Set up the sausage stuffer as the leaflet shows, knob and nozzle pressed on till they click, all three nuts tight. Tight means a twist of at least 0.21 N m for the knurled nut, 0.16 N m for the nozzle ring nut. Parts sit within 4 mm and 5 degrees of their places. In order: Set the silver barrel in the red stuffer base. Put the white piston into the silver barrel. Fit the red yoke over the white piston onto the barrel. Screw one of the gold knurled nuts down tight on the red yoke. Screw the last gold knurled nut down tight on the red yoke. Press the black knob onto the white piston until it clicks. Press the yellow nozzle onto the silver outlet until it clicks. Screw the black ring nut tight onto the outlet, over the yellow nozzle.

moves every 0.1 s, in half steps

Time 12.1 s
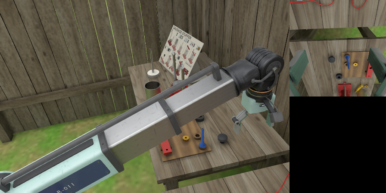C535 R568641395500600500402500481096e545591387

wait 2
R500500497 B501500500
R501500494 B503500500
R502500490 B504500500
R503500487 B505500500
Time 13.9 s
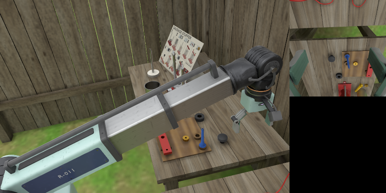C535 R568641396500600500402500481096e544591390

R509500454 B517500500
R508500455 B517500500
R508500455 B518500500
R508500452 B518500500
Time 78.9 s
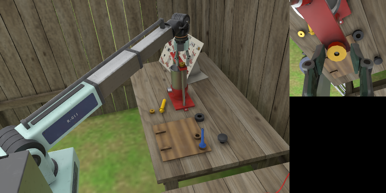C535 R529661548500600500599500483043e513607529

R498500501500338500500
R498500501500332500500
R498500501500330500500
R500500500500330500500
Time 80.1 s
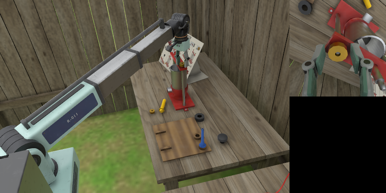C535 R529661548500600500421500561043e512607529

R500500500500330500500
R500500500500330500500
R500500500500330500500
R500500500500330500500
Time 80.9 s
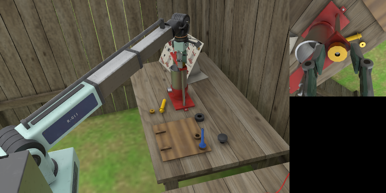C535 R529661548500600500458500409043e513607529

R500500500500468500460
R500500500500548500460
R499500498500608500500
R499500498500646500500
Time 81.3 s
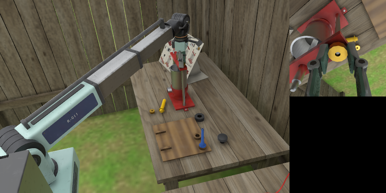C535 R529661548500600500456500410031e513607529

R499500498500662500500
R500500500500668500500
R500500500500668500500
R500500500500670500500
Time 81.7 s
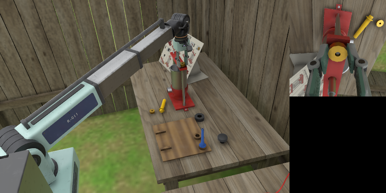C535 R529661548500600500403500475031e513607529

R500500500500670500500
R500500500500670500500
R500500500500670500500
R500500500500670500500
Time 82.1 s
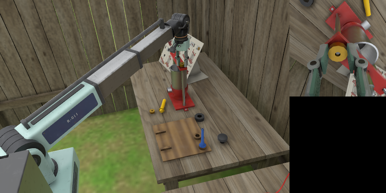C535 R529661548500600500420500560031e512607529

R500500500500672500500
R500500500500672500500
R501500502500672500500
R501500502500670500500
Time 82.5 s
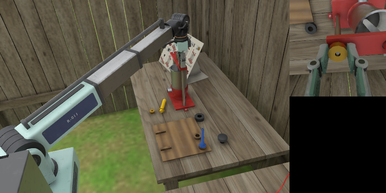C535 R529661548500600500497500600031e512607529

R501500502500670500500
R503500500500670500500
R503500500500670500500
R502500499500670500500
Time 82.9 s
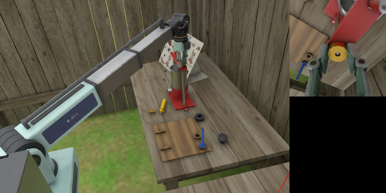C535 R529661548500600500576500565031e512607529

R502500499500670500500
R502500499500670500500
R502500499500662500500
R502500499500622500500
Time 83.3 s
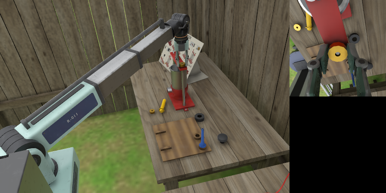C535 R529661548500600500598500482031e513607529

hold
hold
R502500499500512500500
hold
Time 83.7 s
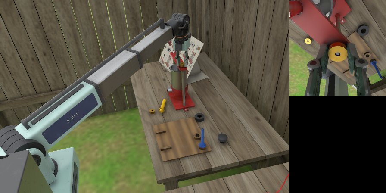C535 R529661548500600500588500452031e513607529

hold
hold
R502500499500482500512
R502500499500458500500
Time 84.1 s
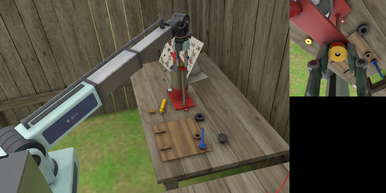C535 R529661548500600500588500453031e513607529

R500500500500416500500
R500500500500378500500
R498500501500352500500
R498500501500338500500
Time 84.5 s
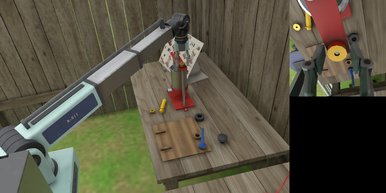C535 R529661548500600500600500503043e513607529

R498500501500332500500
R498500501500330500500
R499500498500330500500
R499500498500330500500
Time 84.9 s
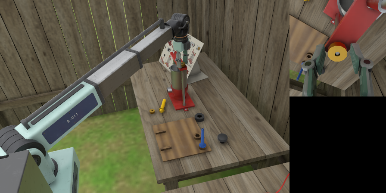C535 R529661548500600500561500579043e512607529

R499500498498330501500
R500500500498330501500
R500500500500330500500
R500500500500330500500
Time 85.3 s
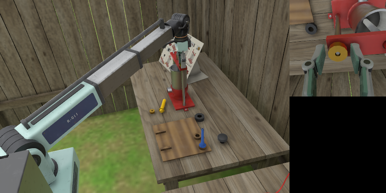C535 R529661548500600500476500597043e512607529

R500500500500330500500
R500500500500330500500
R502500499500330500500
R502500499500330500500
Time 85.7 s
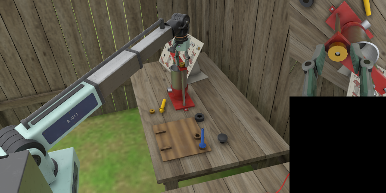C535 R529661548500600500409500542043e512607529

R502500499500330500500
R500500500500330500500
R500500500500330500500
R500500500500330500500
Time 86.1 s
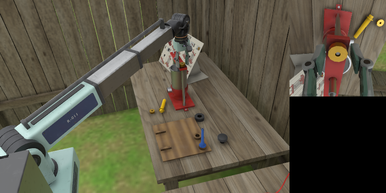C535 R529661548500600500410500455043e513607529

R500500500500328500500
R500500500500340500460
R500500500500396500460
R500500500500468500460
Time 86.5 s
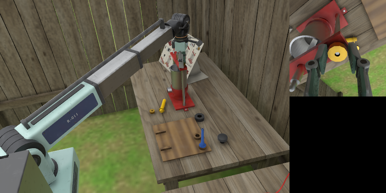C535 R529661548500600500472500404030e513607529

R500500500500548500470
R500500500500608500500
R499500498500644500500
R499500498500662500500
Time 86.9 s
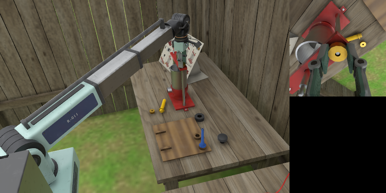C535 R529661548500600500439500421029e513607529

R499500498500668500500
R500500500500670500500
R500500500500670500500
R500500500500670500500
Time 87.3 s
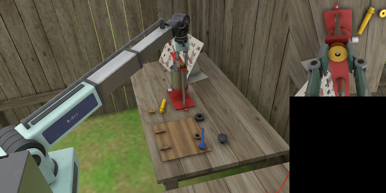C535 R529661548500600500400500497029e513607529

R500500500500670500500
R500500500500670500500
R500500500500670500500
R500500500500670500500
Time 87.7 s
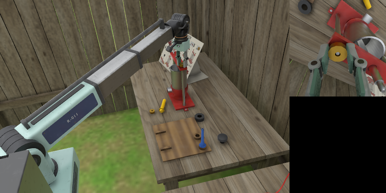C535 R529661548500600500435500576029e512608529

R501500502500672500500
R501500502500672500500
R501500502500672500500
R501500502500670500500
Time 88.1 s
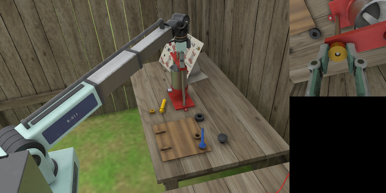C535 R529661548500600500519500598029e512608529

R503500500500670500500
R503500500500670500500
R502500499500670500500
R502500499500670500500
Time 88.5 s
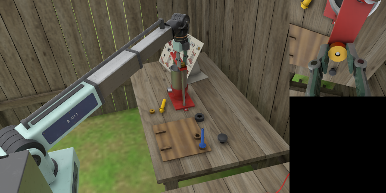C535 R529661548500600500589500546029e512608529

R502500499500670500500
R502500499500662500500
R502500499500622500500
hold
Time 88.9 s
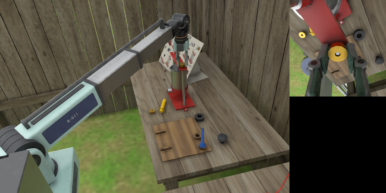C535 R529661548500600500594500465029e513608529

hold
R502500499500512500500
hold
hold
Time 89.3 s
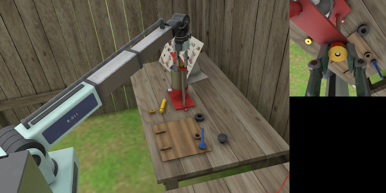C535 R529661548500600500588500452029e513608529

hold
R502500499500482500514
R502500499500460500500
R500500500500420500500
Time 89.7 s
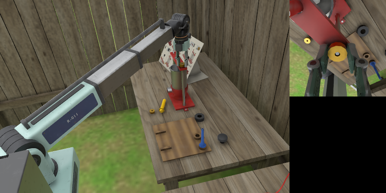C535 R529661548500600500590500457038e513608529

R498500501500384500500
R498500501500358500500
R498500501500344500500
R500500500500340500500
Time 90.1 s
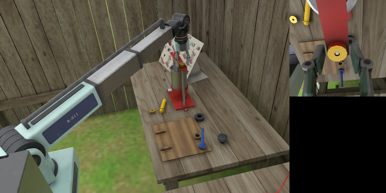C535 R529661548500600500598500521043e513608529

R497500500500338500500
R499500498500336500500
R499500498500336500500
R500500500500336500500
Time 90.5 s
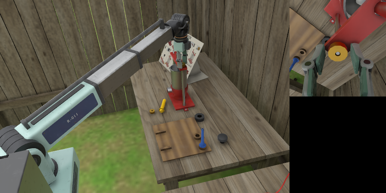C535 R529661548500600500548500588043e512608529

R500500500500336500500
R500500500498336501500
R500500500498336501500
R500500500500338500500
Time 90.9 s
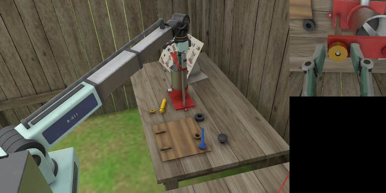C535 R529661548500600500464500593043e513608529

R500500500500338500500
R500500500500338500500
R502500499500336500500
R500500500500336500500
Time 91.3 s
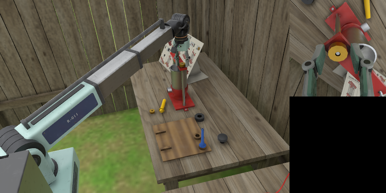C535 R529661548500600500406500534043e513608529

R502500499500336500500
R500500500500336500500
R500500500500336500500
R500500500500336500500
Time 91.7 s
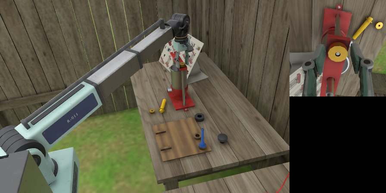C535 R529661548500600500413500451043e513608529

R500500500500348500460
R500500500500402500460
R500500500500470500460
R500500500500548500471
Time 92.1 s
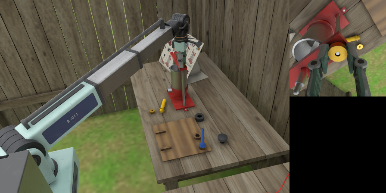C535 R529661548500600500457500410029e513608529

R499500498500606500500
R499500498500640500500
R499500498500656500500
R500500500500662500500
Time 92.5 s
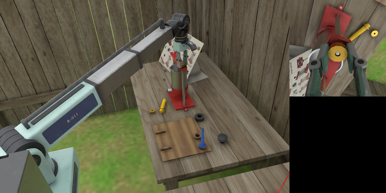C535 R529661548500600500413500451029e513608529

R500500500500664500500
R500500500500666500500
R500500500500666500500
R500500500500666500500
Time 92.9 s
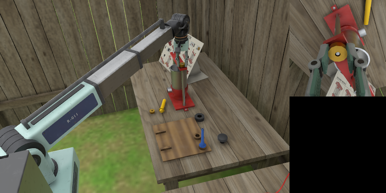C535 R529661548500600500406500534029e512608529

R500500500500664500500
R500500500500664500500
R501500502500664500500
R501500502500666500500
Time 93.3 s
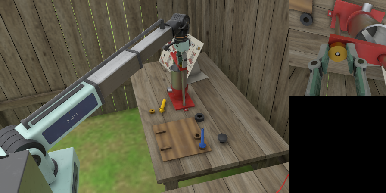C535 R529661548500600500465500594029e512608529

R501500502500666500500
R501500502500666500500
R503500500500666500500
R503500500500666500500
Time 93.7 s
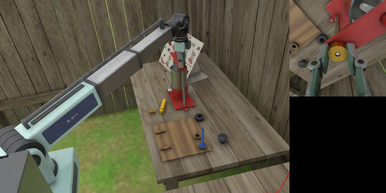C535 R529661548500600500550500587029e512608529

R503500500500666500500
R502500499500666500500
R502500499500658500500
R502500499500618500500
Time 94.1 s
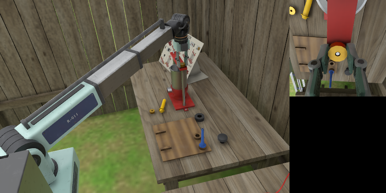C535 R529661548500600500598500520030e513608529

R501500502500574500500
R501500502
hold
hold
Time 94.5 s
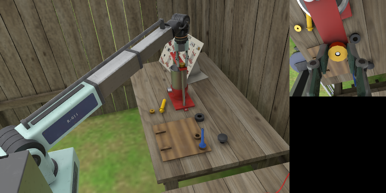C535 R529661548500600500599500490031e513608529

hold
R502500499500502500512
hold
hold
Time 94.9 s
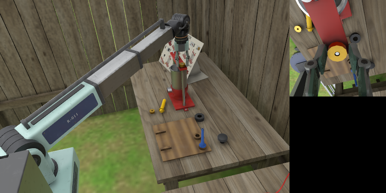C535 R529661548500600500599500489044e513608529

hold
R498500501
hold
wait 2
R500486500
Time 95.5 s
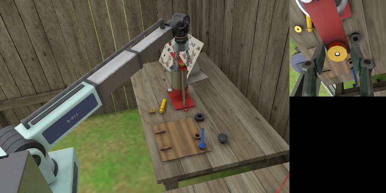C535 R529661548500600500599500488043e513608529

R500470500
R496446498500498500500
R490428498500496500500
R478428495500490500500
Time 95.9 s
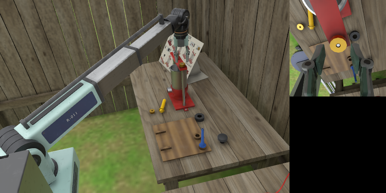C535 R528653548500600500599500489043e512602529

R465440492500482500507
R449466487500472500500
R433492484500462500500
R418524481500444500500
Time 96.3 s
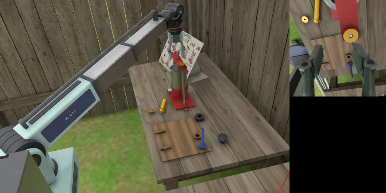C535 R521648546500600500600500504050e506596527

R406548478500426500500
R396570476500410500500
R390586475500400500500
R390596475500394500500
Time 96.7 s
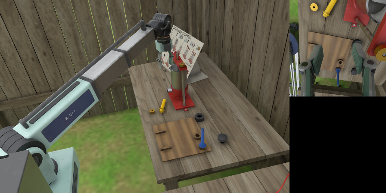C535 R505659542500600500587500549050e492604523

R393602476500390500500
R396608476500390500500
R400610478500390500500
R406616478500390500500
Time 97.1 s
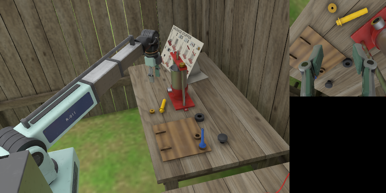C535 R489675539500600500546500589050e477618519

R414618482500390500500
R423620485500392500500
R436622487500398500500
R450620492500412500500
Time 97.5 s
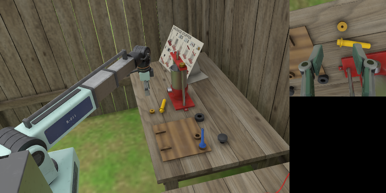C535 R477694536500600500492500600050e465634515

R465618495500428500500
R482614499500446500500
R495608504500462500500
R505592506
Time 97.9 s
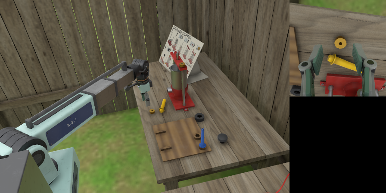C535 R474711536500600500463500593050e461650515

R509570505
R508544504
hold
hold
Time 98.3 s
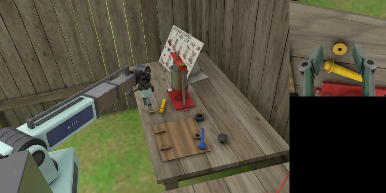C535 R475718537500600500461500592050e463657516

hold
hold
R509506505
R519512511498498501500
R525526516
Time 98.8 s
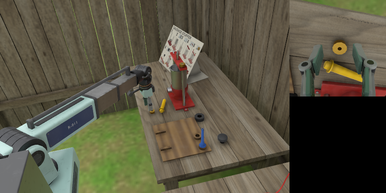C535 R477719538500600500460500592050e464658516

R527536517
R521546514500498500500
R516548510
R511544507
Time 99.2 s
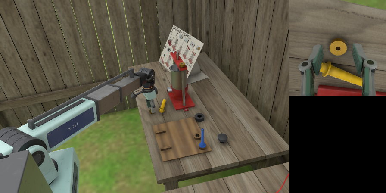C535 R480726540500600500459500591050e467664519

R507536502
R503524500
hold
hold
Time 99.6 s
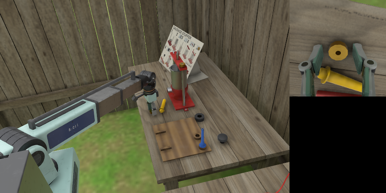C535 R481730540500600500459500591050e468668519

hold
hold
R500500500500500500460
R500500500500500500460
R500500500500500500460
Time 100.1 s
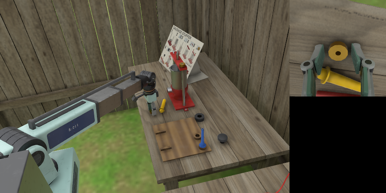C535 R481730540500600500459500591037e468668519

R500500500500500500463
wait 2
R500498500
R500484500
R501466502500498500500
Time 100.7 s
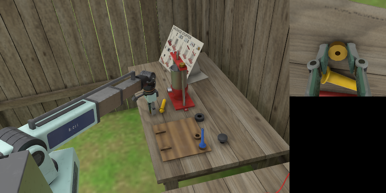C535 R481730540500600500459500591031e468668519

R504432512500488500500
R507404525500474500500
R514382543500442500500
R517372556500410500500
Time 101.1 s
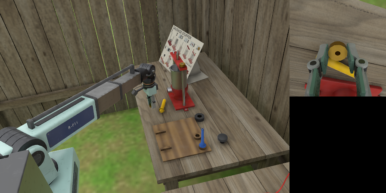C535 R482717543500600500449500586031e469657522

R520376563500382500500
R521382568498364501500
R521388568500356500500
R522392569500352500500
